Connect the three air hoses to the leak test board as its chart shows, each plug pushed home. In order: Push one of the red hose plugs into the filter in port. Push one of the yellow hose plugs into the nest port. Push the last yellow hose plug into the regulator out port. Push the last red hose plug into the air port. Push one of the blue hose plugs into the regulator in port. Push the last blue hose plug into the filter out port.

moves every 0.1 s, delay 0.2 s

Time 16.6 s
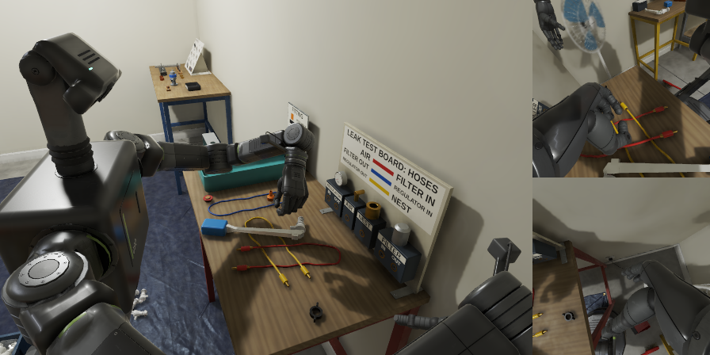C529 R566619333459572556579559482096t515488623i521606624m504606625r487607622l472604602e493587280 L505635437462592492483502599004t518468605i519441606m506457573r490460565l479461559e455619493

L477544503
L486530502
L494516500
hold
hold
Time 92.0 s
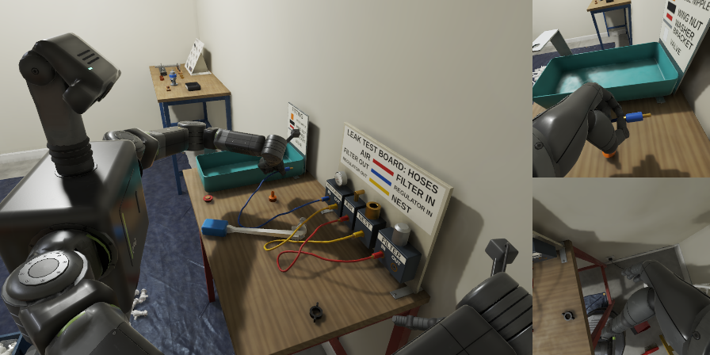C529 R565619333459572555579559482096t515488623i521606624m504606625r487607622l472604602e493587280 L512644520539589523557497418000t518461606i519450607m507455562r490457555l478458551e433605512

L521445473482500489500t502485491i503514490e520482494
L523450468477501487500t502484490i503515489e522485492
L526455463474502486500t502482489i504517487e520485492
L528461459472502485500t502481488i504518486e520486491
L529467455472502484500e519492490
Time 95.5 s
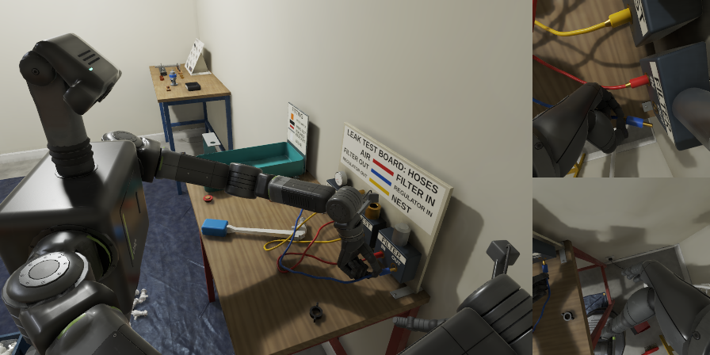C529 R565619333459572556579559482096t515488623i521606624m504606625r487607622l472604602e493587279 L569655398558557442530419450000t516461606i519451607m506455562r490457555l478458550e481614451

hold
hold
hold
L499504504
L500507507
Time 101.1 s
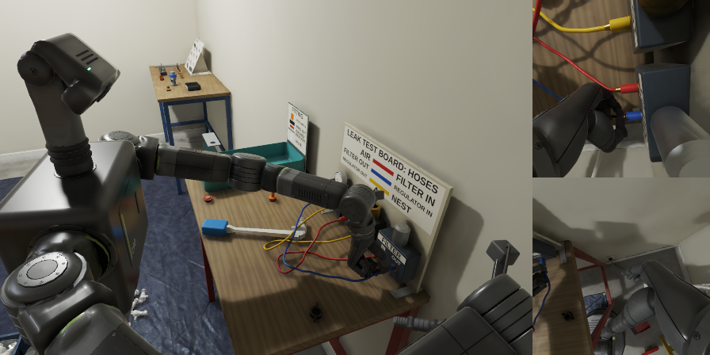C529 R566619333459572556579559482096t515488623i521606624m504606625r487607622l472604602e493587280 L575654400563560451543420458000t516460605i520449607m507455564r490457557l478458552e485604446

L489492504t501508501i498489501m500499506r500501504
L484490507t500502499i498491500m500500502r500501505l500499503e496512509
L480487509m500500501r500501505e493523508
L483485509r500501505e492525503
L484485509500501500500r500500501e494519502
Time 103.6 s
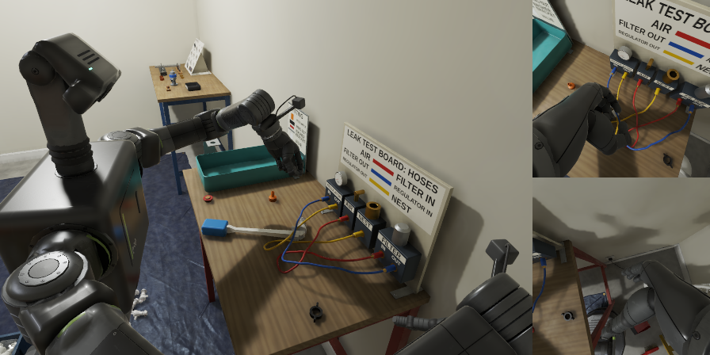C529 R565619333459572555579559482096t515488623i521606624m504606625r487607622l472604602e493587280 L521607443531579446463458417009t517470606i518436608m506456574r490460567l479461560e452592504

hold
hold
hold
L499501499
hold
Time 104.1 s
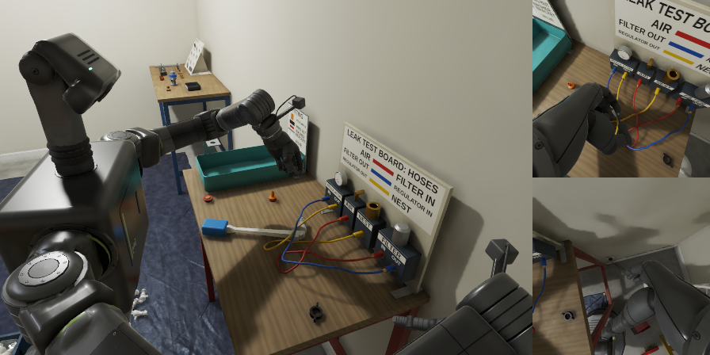C529 R565619333459572556579559482096t515488623i521606624m504606625r487607622l472604602e493587280 L521607443530579446463458417009t517470606i518436608m506456574r490460567l479461560e452592504

hold
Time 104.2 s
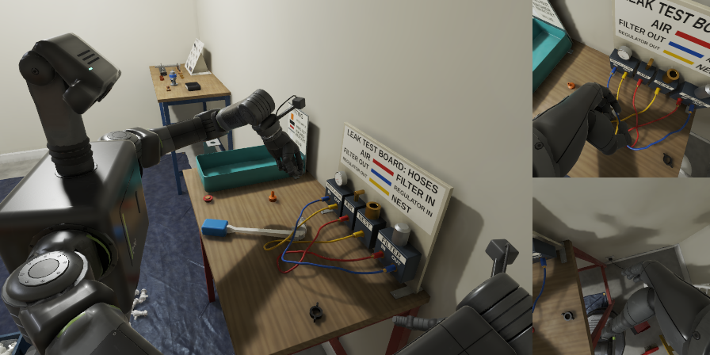C529 R565619333459572556579559482096t515488623i521606624m504606625r487607622l472604602e493587280 L521607443530579446463458417009t517470606i518436608m506456574r490460567l479461560e452592504

L499500499
done
